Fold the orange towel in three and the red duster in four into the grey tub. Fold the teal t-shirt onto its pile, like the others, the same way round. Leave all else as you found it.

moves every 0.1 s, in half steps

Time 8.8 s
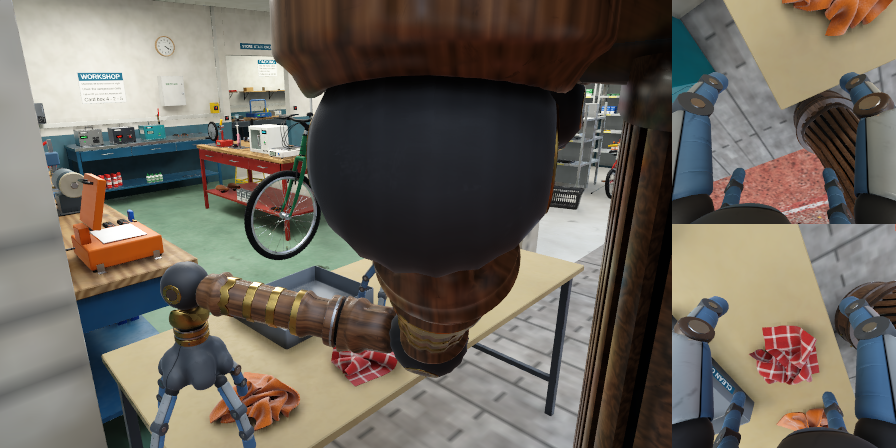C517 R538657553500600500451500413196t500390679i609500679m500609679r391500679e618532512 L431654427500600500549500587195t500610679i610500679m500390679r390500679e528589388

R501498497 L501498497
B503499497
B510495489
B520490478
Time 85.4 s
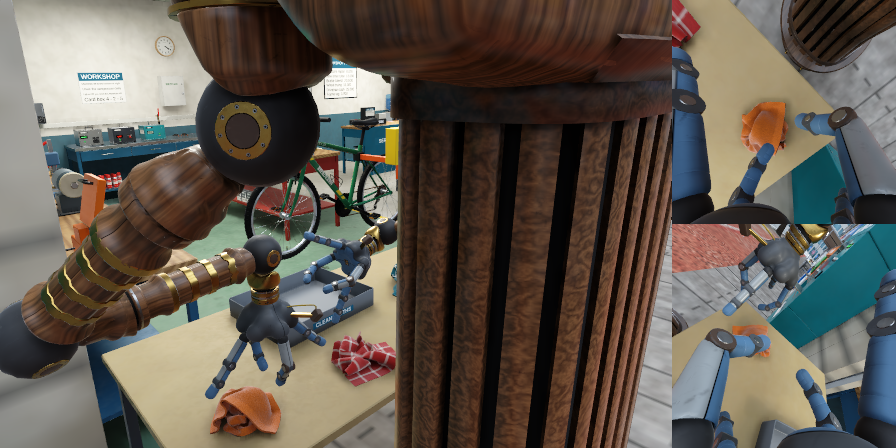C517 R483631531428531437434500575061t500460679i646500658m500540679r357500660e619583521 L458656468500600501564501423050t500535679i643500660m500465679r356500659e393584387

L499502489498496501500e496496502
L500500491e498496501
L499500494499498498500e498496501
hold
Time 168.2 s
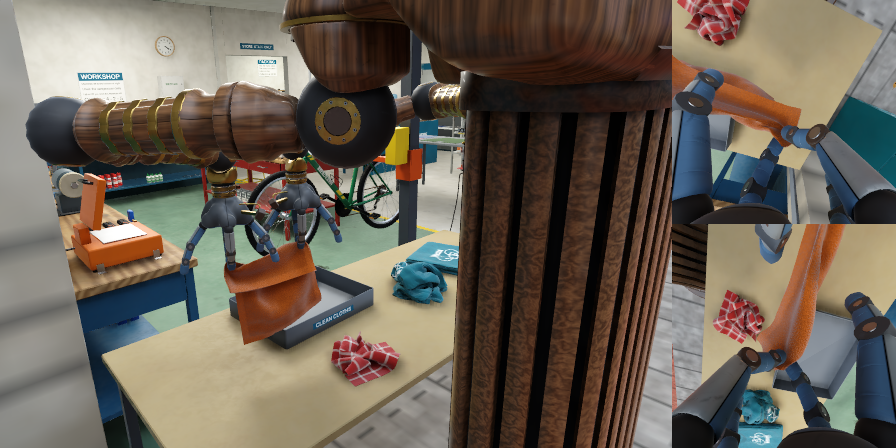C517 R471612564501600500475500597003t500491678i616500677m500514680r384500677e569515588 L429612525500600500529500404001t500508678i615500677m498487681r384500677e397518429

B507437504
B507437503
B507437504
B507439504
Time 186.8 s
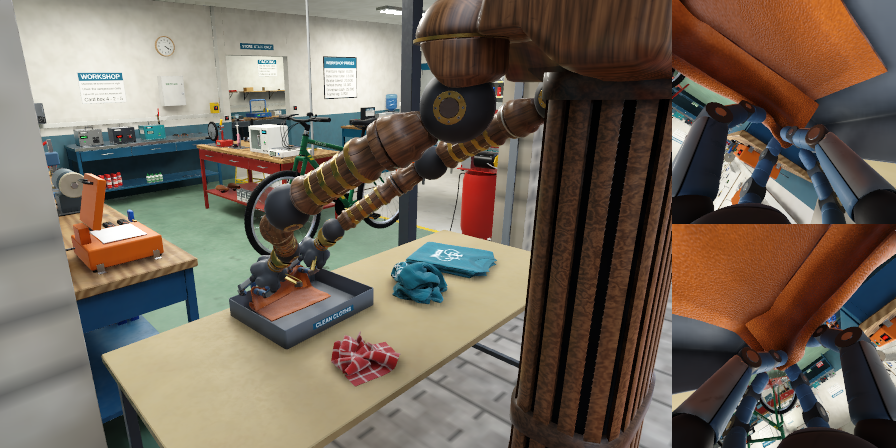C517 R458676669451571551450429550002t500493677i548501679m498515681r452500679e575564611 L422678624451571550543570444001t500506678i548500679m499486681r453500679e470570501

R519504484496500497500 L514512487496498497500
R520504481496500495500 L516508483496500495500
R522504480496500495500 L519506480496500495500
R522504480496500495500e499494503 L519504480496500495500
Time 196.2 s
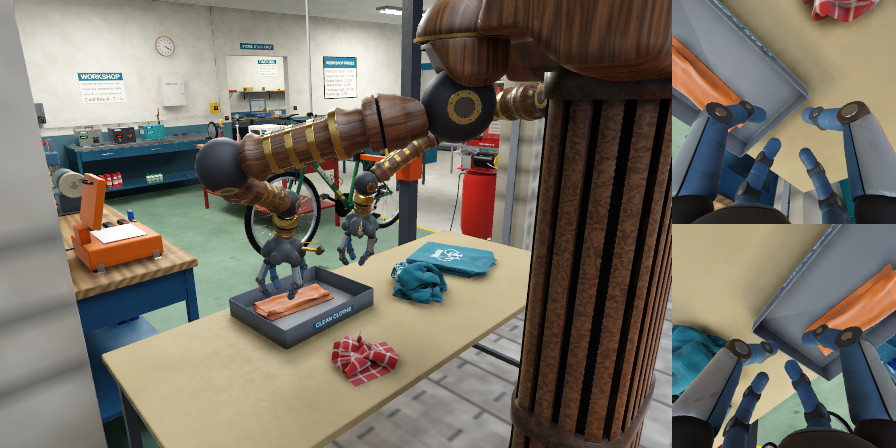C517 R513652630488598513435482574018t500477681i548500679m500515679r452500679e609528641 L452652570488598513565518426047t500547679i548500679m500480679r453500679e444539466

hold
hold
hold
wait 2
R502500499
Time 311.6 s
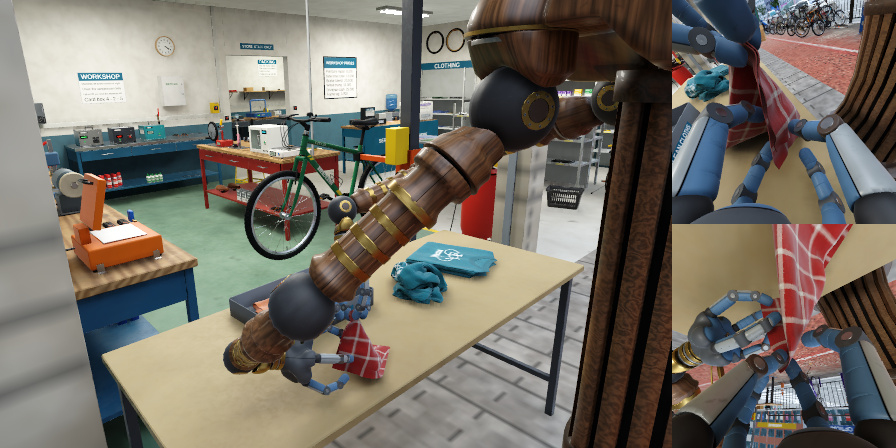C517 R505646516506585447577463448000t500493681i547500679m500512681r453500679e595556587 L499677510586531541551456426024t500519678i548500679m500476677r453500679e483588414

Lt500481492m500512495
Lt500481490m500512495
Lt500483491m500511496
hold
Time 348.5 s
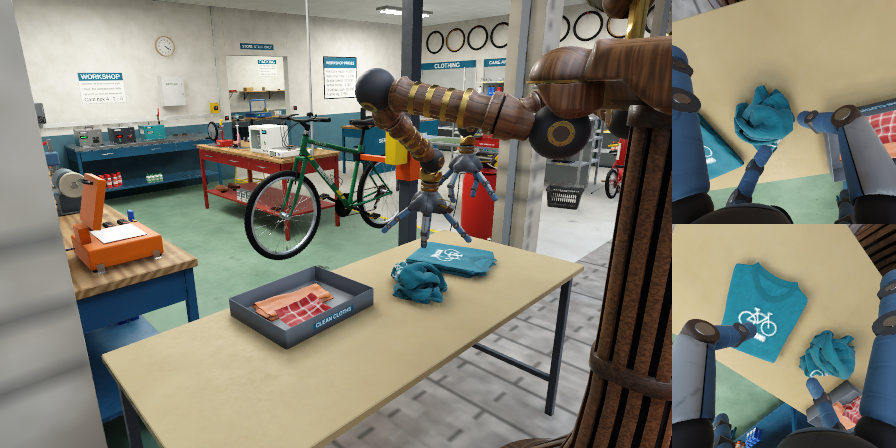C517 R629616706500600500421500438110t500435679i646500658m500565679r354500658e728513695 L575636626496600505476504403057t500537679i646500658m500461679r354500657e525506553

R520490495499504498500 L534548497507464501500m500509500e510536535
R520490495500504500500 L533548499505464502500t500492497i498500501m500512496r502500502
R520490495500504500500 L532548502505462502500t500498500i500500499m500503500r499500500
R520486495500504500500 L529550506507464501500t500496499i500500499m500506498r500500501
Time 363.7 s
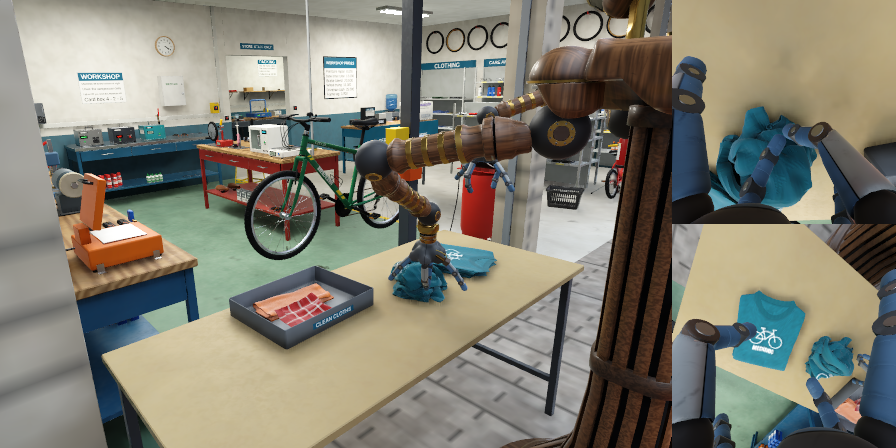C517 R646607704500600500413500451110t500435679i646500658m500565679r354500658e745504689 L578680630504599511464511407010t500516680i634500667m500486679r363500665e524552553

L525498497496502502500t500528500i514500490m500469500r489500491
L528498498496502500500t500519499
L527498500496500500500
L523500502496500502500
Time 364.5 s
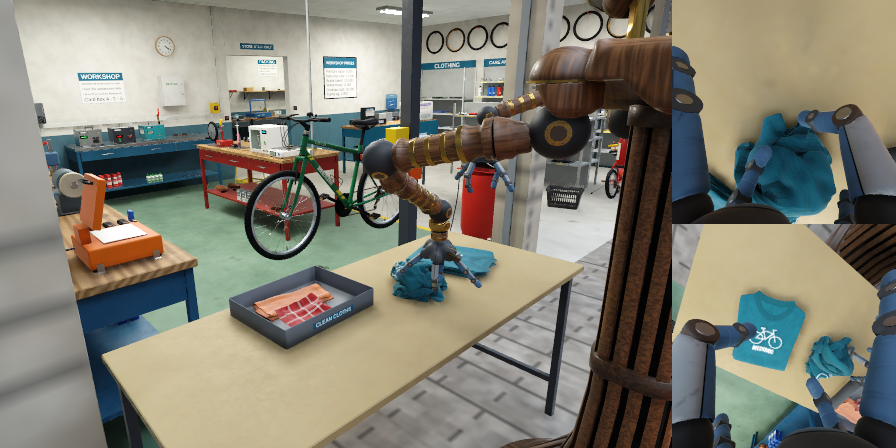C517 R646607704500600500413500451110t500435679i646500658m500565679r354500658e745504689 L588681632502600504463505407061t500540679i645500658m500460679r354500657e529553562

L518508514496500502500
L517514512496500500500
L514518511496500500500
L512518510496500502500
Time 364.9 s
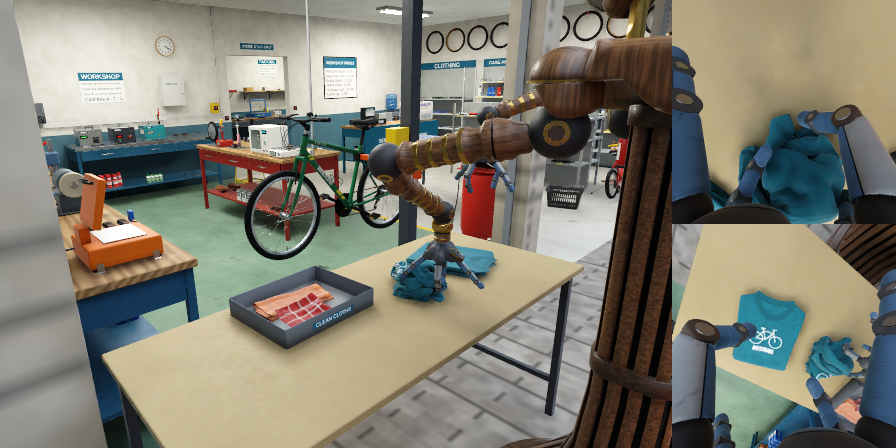C517 R647607704500600500413500451110t500435679i646500658m500565679r354500658e745504689 L592684636501600501463501407060t500540679i645500658m500460678r354500657e534556568

L508518507
L504520503498500501500
L502520499
L499520498
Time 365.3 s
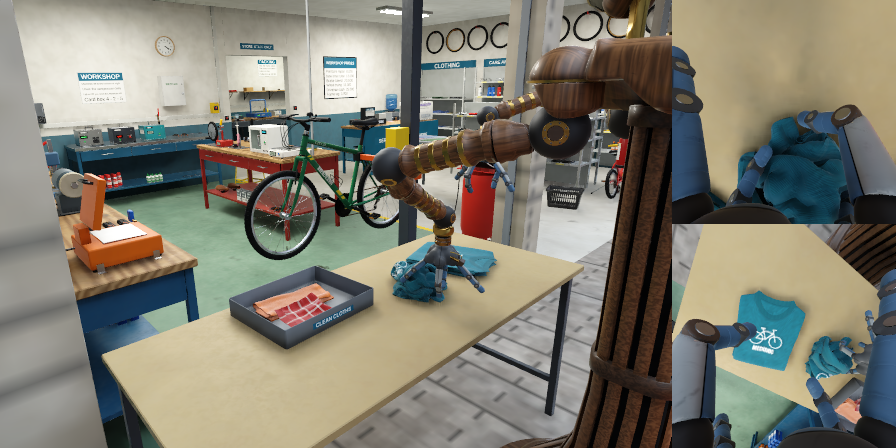C517 R647607704500600500413500451110t500435679i646500658m500565679r354500658e745504689 L592689637500600499463499407060t500540679i645500658m500460678r354500657e537560570

L497520499e511514508
L497520499
L497520499
L499518498
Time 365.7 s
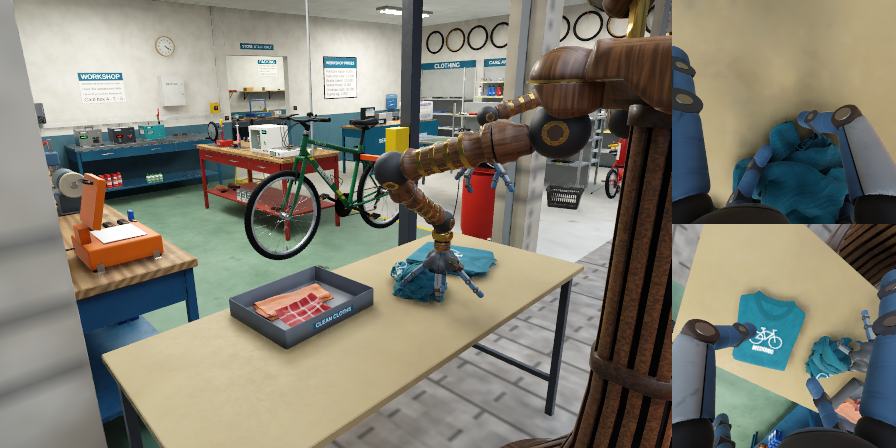C517 R647607704500600500413500451110t500435679i646500658m500565679r354500658e745504689 L592694637500600499463499407060t500540679i645500658m500460678r354500657e538562571

L499512498
L499506498
Lr501500501
hold
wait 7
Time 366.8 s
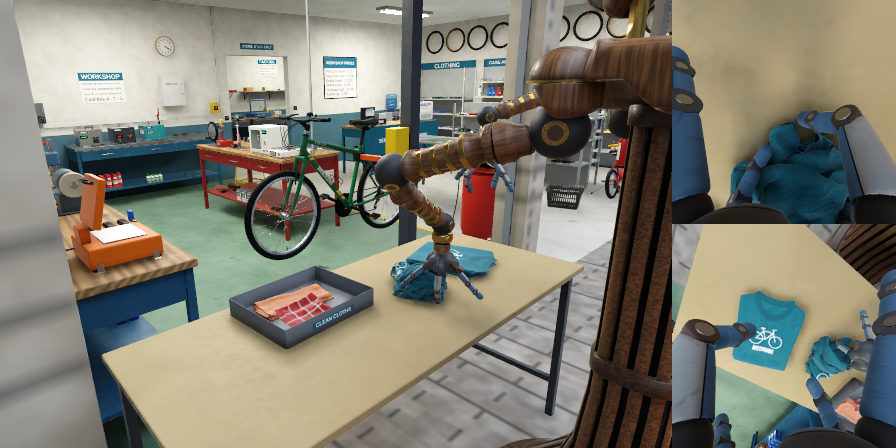C517 R647607704500600500413500451110t500435679i646500658m500565679r354500658e745504689 L592695637500600500463500407060t500540679i645500658m500460678r354500657e539564571

L501502497
hold
L501502497
L499502498
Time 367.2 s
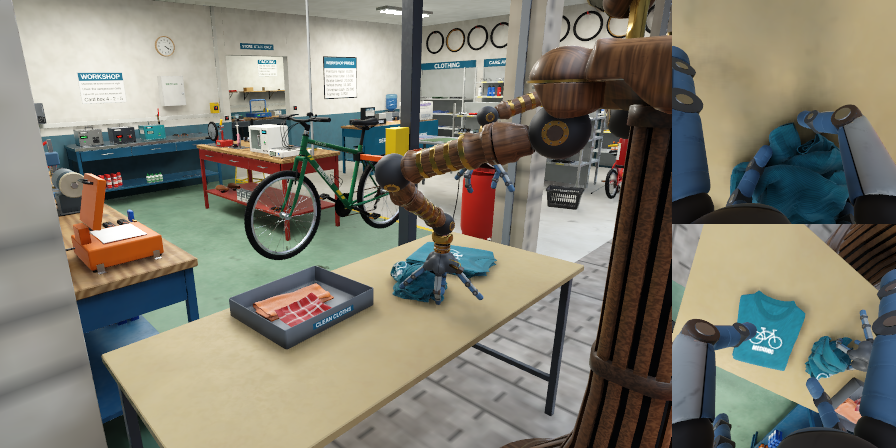C517 R647607704500600500413500451110t500435679i646500658m500565679r354500658e745504689 L592696637500600500463500407060t500540679i645500658m500460678r354500657e539564571

hold
L501502497
hold
hold
Lm501500501r501499501
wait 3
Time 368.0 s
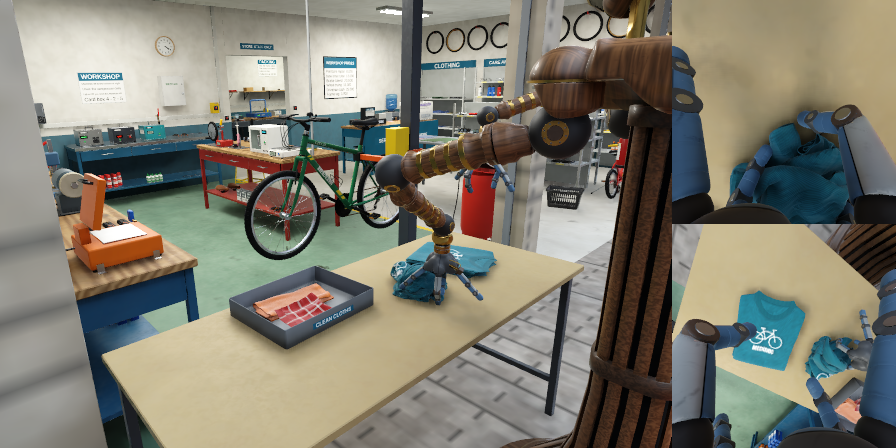C517 R647607704500600500413500451110t500435679i646500658m500565679r354500658e745504689 L592696637500600500463500407059t500540679i645500658m500461679r354500657e539565571

Lt500497500m500503500r501500501
L496500497t500495500m500505500
L493500499t500495500m500505500r500501500
L491500500t500495500m500505500
L494500501t500495500m500505500
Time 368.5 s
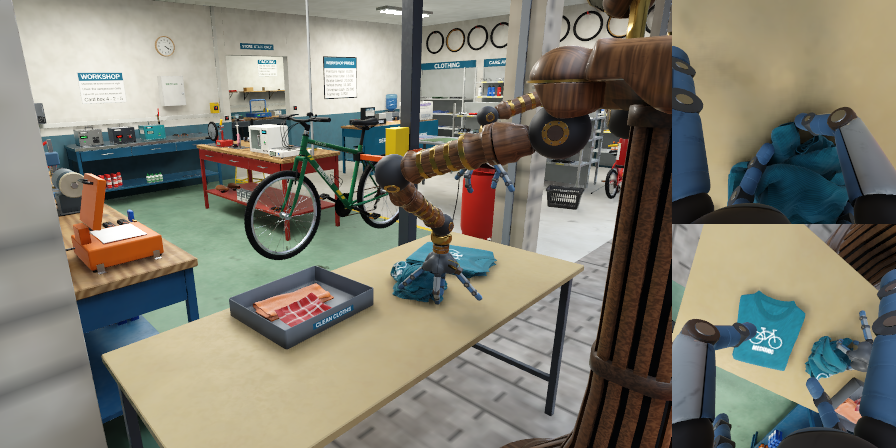C517 R647607704500600500413500451110t500435679i646500658m500565679r354500658e745504689 L591696638500600500463500407048t500534679i645500658m500466679r354500657e539565571

L496500500t500495500m500505500
Lt500495500m500505500
Lt500495500m500505500
Lt500495500m499505500
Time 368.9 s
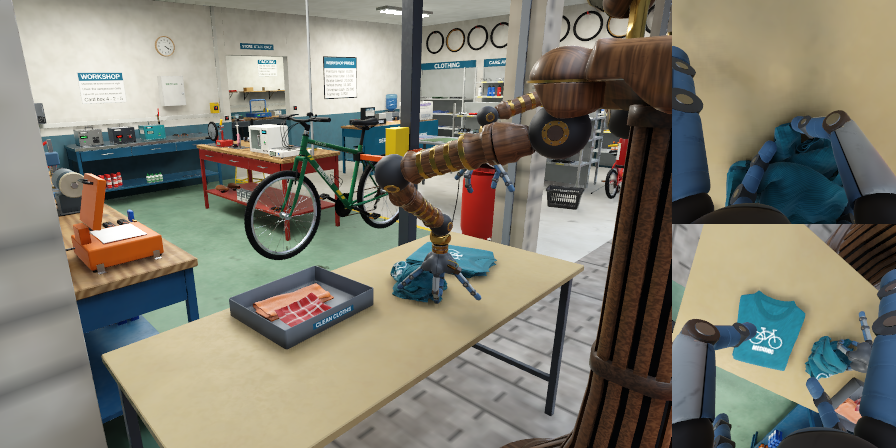C517 R647607704500600500413500451110t500435679i646500658m500565679r354500658e745504689 L590696638500600500463500407036t500528679i645500658m501472679r354501657e539565571

L500502496t500495500m499505500
Lt500495500m500505500
L499502498t500495500m500504501
L499504498t500494500m500504501
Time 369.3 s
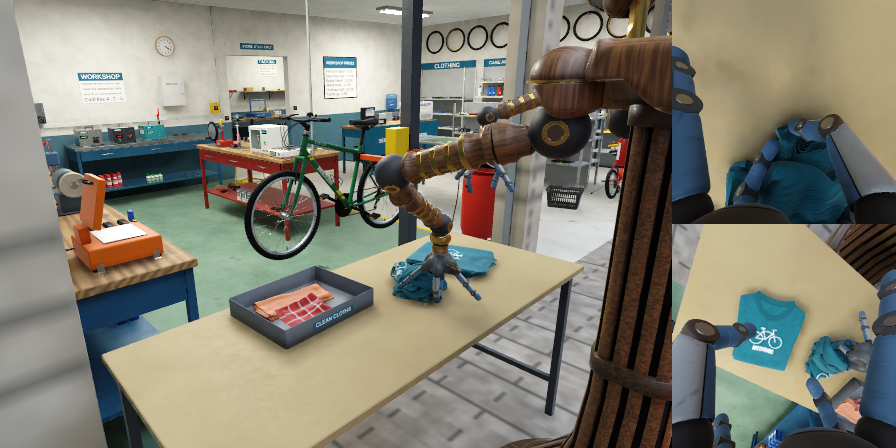C517 R647607704500600500413500451110t500435679i646500658m500565679r354500658e745504689 L590696638500600500463500407024t500522679i645500658m500478678r354501657e539565571

Lt500494500m500504501
L500502496t500494500m500504501
Lt500494499m500504500
Lt500494499m500505500
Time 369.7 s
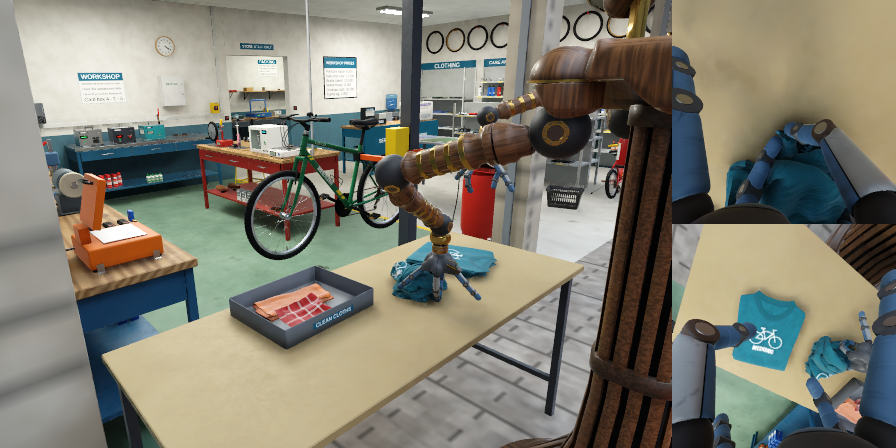C517 R647607704500600500413500451110t500435679i646500658m500565679r354500658e745504689 L590696638500600500463500407010t500514679i645500658m500484679r354501657e539565570

L500504496t500494499m500504500
Lt500495500m500504501
Lt500495500m500499501
Lt500498499m500501500
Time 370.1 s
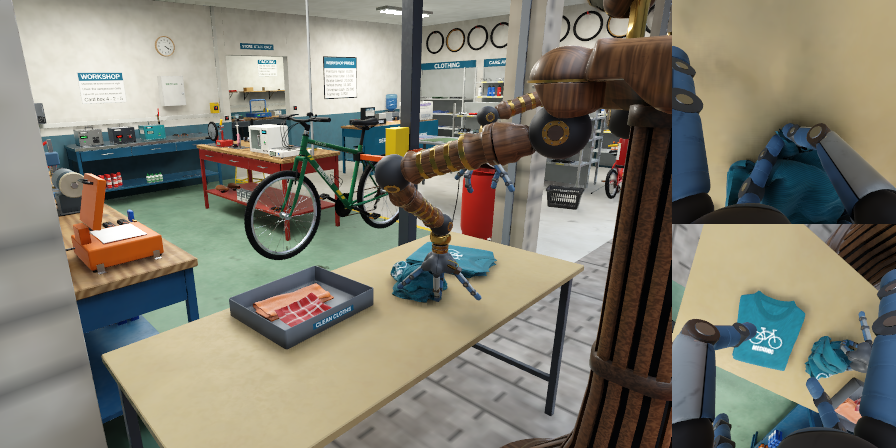C517 R647607704500600500413500451110t500435679i646500658m500565679r354500658e745504689 L590696638500600500463500407004t500511680i645500658m500487680r354501657e539565570

Lt500486492i499500501m500518490r504499503
L499504498500500500500t500476484i495500504m500533477r507499506
Lt500469477i492500507m500542466r508500506
Li492500507r508500506
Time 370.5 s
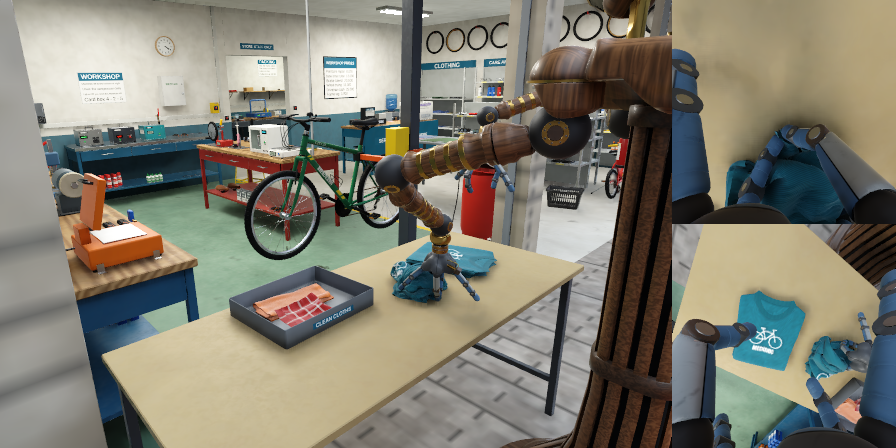C517 R647607704500600500413500451110t500435679i646500658m500565679r354500658e745504689 L590696638500600500463500407001t500509679i640500663m500488679r360500662e539565570

Li492500506r508500506
L500502496i492500506r508500506
Li495500504r508500505
Li498500501r508500505
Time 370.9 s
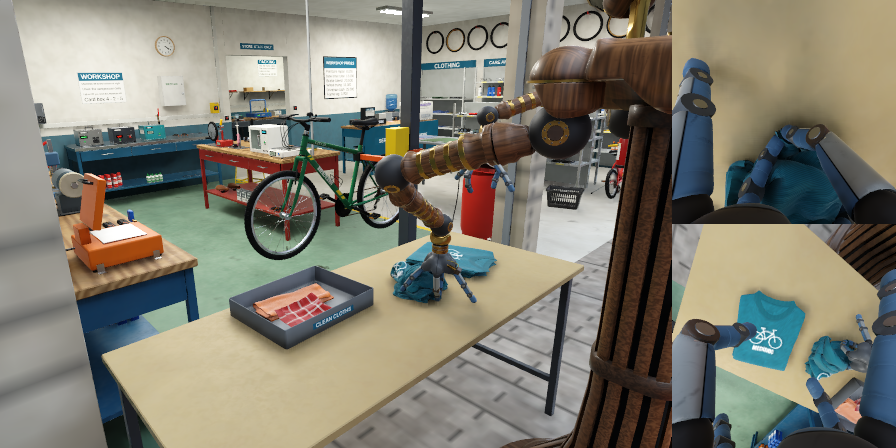C517 R647607704500600500413500451110t500435679i646500658m500565679r354500658e745504689 L590696638500600500463500407001t500509679i630500671m500488679r367500667e539565570

Lr508500505
Li499500501r508500505
Li496500502r508500505
Lr508500505
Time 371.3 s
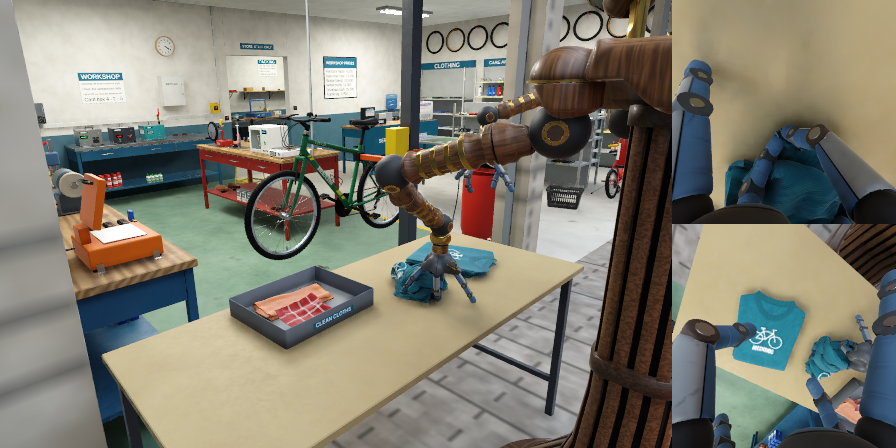C517 R647607704500600500413500451110t500435679i646500658m500565679r354500658e745504689 L590696638500600500463500407001t500509679i627500672m500488679r373500671e539565570

Li498500501r509500505
L501498497500500500500i496500502r509500505
L504490494i496500502r509500504
L505482488r509500504
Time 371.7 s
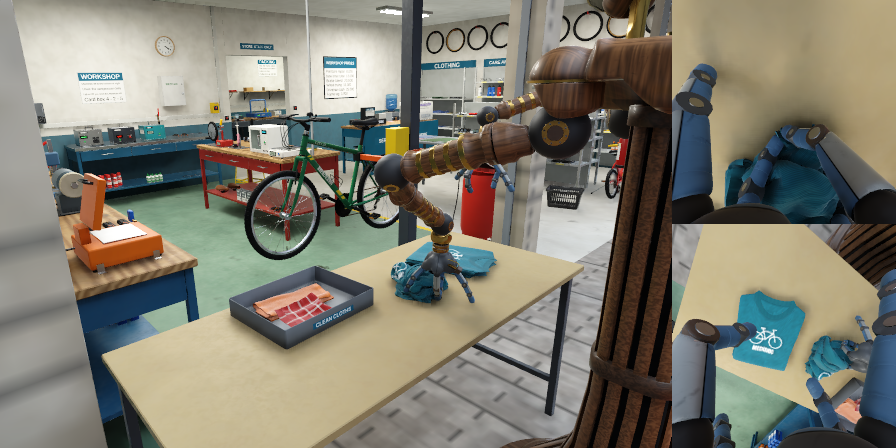C517 R646607704500600500413500451110t500435679i646500658m500565679r354500658e745504689 L591695638499600500463500407001t500509679i622500674m500488679r380500674e538564570

L507470483i496500502
L509462482499500498500
L511456481i497500501e490474498
L512456483e491472500
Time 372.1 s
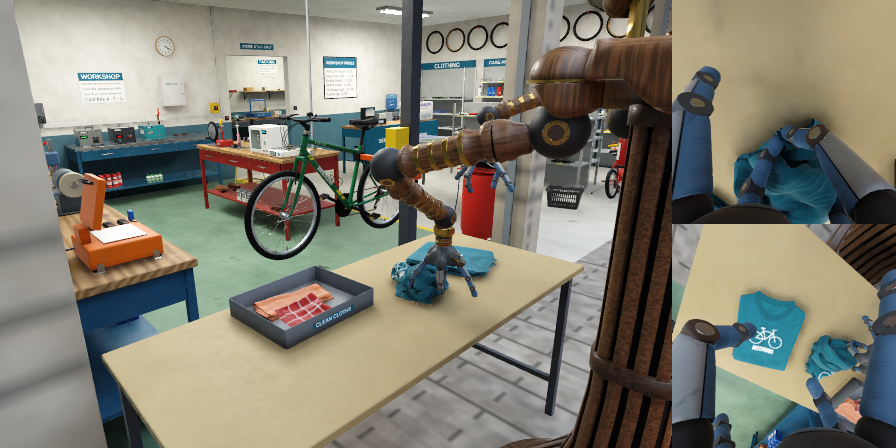C517 R646606704500600500413500451110t500435679i646500658m500565679r354500658e745504689 L593687634500600500463500407001t500509679i618500676m500488679r384500676e535559569

L508460485i498500501e489474496
L506466486i497500501
L505474487
L504480489
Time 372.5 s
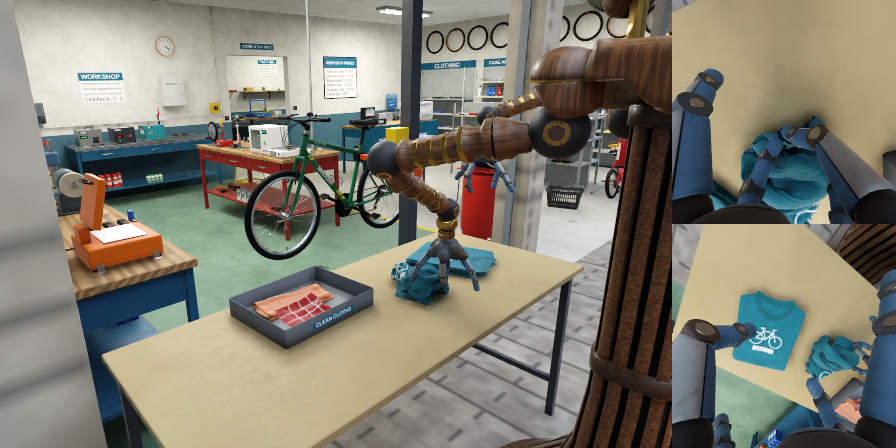C517 R647607704500600500413500451110t500435679i646500658m500565679r354500658e745504689 L594680632500600500463500407001t500509679i615500677m500488679r384500677e533554567

hold
L503496496
hold
hold
hold
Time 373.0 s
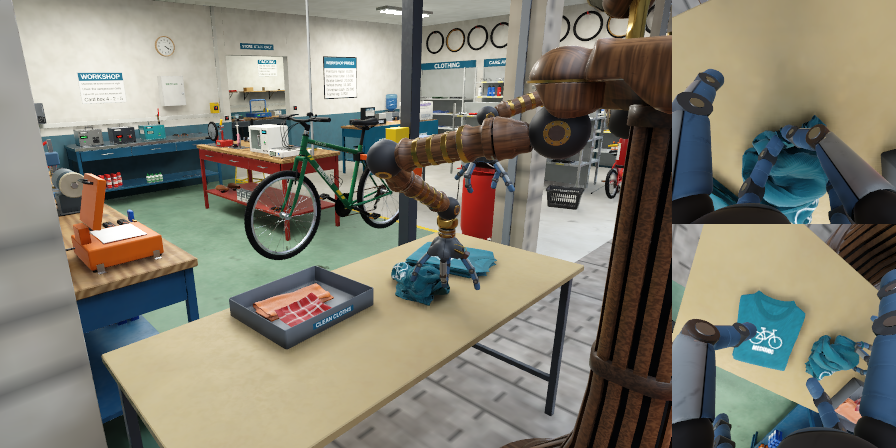C517 R647607704500600500413500451110t500435679i646500658m500565679r354500658e745504689 L594679632500600500463500407001t500509679i615500677m500488679r384500677e533554567

hold
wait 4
R504500494497502504500 L498476496503500501500
R509500491495506507500 L497450495506498499500
R514504488492508511500 L496424495511496499500e475452477
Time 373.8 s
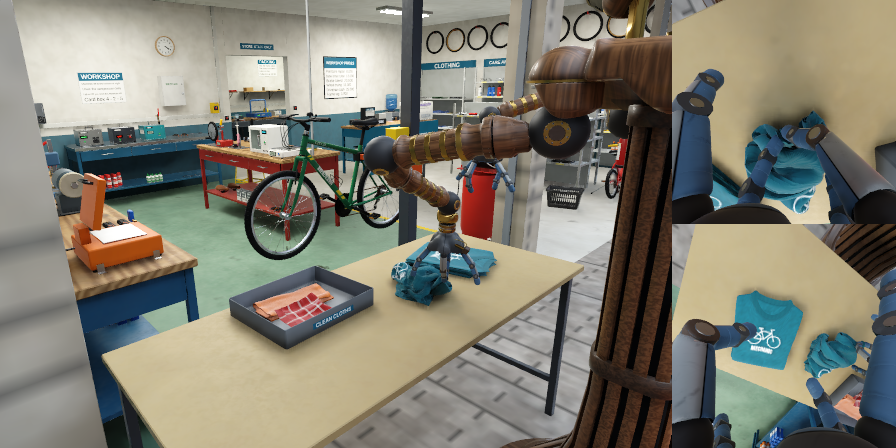C517 R648607703496600497412495454110t500435679i646500658m500565679r354500658e748505689 L594672632500600503464503407001t500509679i615500677m500488679r385500677e531551565

R517508485491508513500 L495408494511496499500e473442473
R517510485490510516500 L495400494511496499500e473440468
R514512484490510516500 L493402495513496498500e477442467
R513514485489510514500 L491402495513498498500e478442464
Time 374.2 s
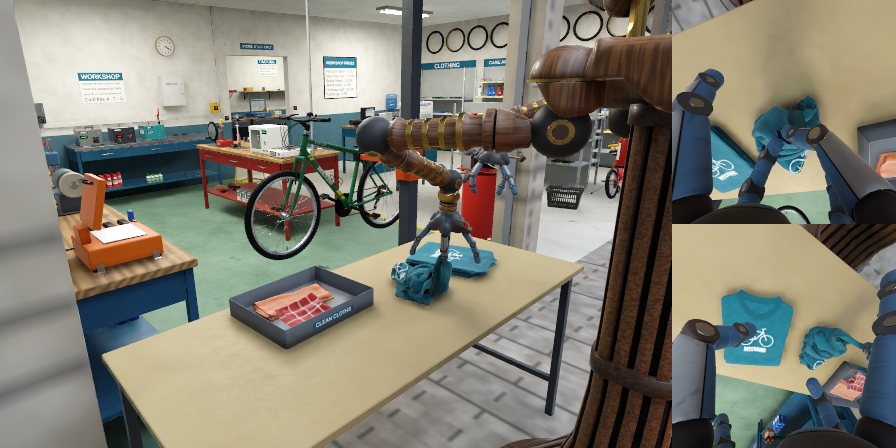C517 R651610700484598490410482461110t500435679i646500658m500565679r354500658e759511686 L593650631501599513467512407001t500508679i615500677m500488679r385500677e525537558

R511514486489510514500 L491402495513498498500
R512518483487512515500 L491404495514496497500e482450458
R510518484486512516500 L489402496516494497500e481444452
R508522480485512514500 L489402496516496497500e481446447
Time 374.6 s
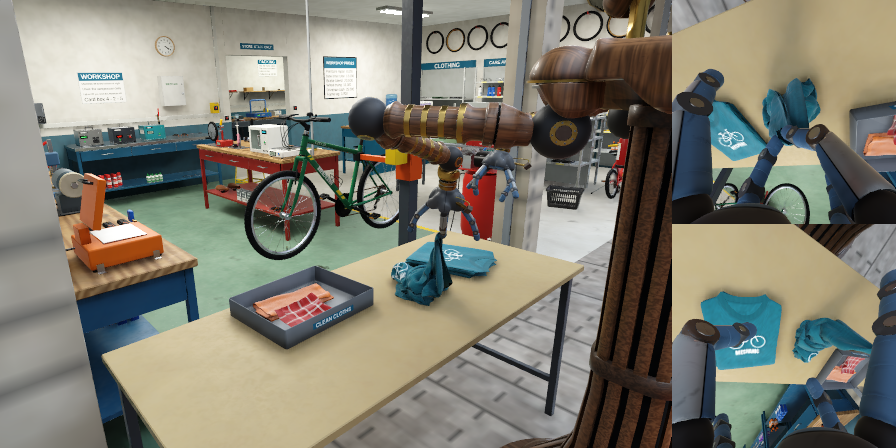C517 R652614697472594482410468472110t500435679i646500658m500565679r354500658e769521682 L590628631502597524470524408001t500508679i615500677m500487679r385500677e520524548

R505524478486514512500 L487402497516496497500e485452447
R502528477486514512500 L484404499516496497500e485456443
R499530476485512514500 L481404498516496497500e490456443
R497532477485514514500 L480404501519494497500e491458442
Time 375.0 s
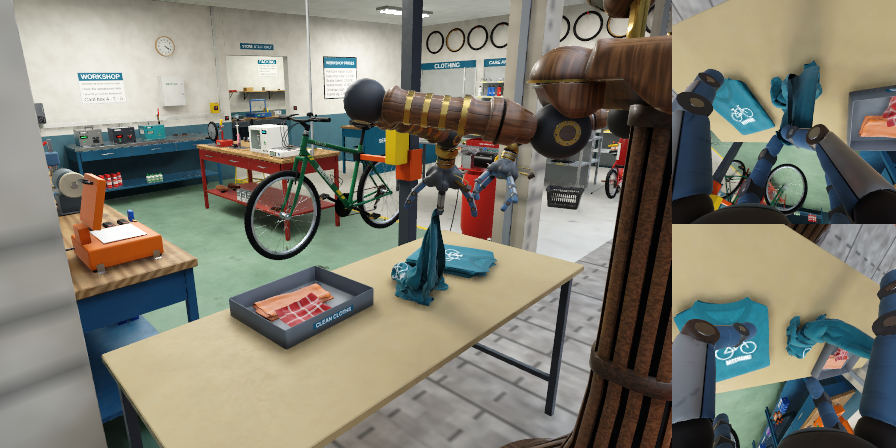C517 R652621692461588475411456486110t500435679i646500658m500565679r354500658e776532678 L587607632503593536473536410001t500508679i615500677m500487679r385500677e517513535

R497532475485514514500 L482404500519494497500e493464441
R497532475485512514500 L484404499518496496500e494466438
R493534477484512512500 L483404497520496495500e498468436
R491534478484512512500 L483404497521496497500
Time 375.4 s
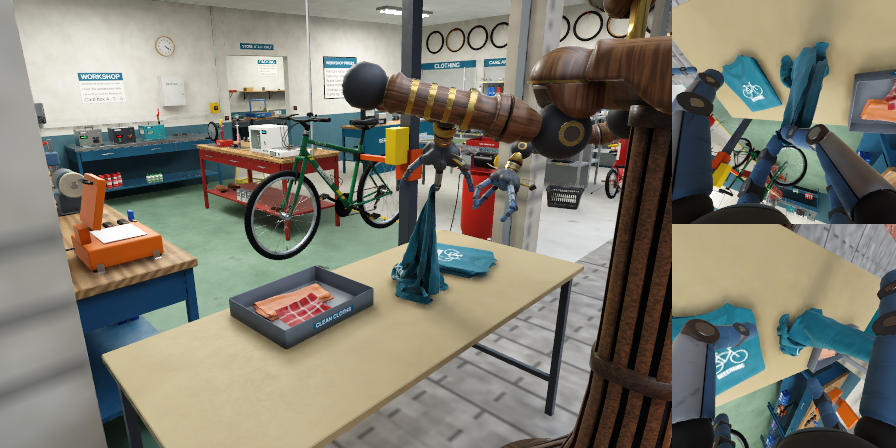C517 R651628687449580469415447500110t500435679i646500658m500565679r354500658e781545674 L583585633503587549478549416001t500508678i615500677m500487679r385500677e516504521

R490536476484510512500 L481404498522496496500
R489536477484510512500e502562481 L480404496522494494500e498490432
R486536476484510512500e498560483 L480406496522494494500e500490436
R487536478485508510500 L483414497522496496500e501494444
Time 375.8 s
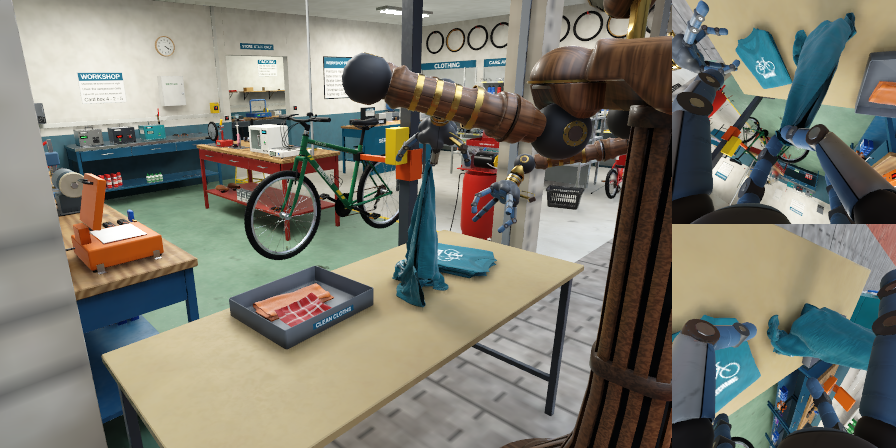C517 R648636682440571463421440514110t500435679i646500658m500565679r354500658e783559669 L579564633504578563483562424001t500508678i615500677m501487679r385500677e516500506

R488534479487508509500 L485424496520496495500e500502451
R489526483490506507500 L487438497516496497500e500502464
R491518487494504505500 L492456497510498497500t500472479e500502478
L496478495506500499500e501504488
